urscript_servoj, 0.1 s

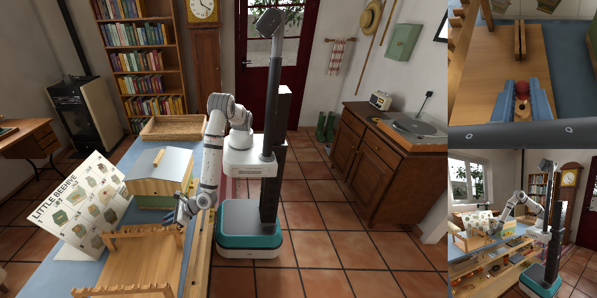R joints -74 52 99 -88 52 -39, 401 542 909, 83 5 -55, 9 -100 4, 16. Torso joints 545. Base. Camera 105 1107 1647, 5 -83 -55, -100 -3 -4
servoj([-1.2877, 0.8998, 1.7226, -1.5342, 0.9073, -0.6884])
rq_move(218)
set_torso([0.545])
set_base([0.000, 0.000, 0.0000])

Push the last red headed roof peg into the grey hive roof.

servoj([-1.2594, 0.8694, 1.6788, -1.3653, 0.8831, -1.0447])
rq_move(254)
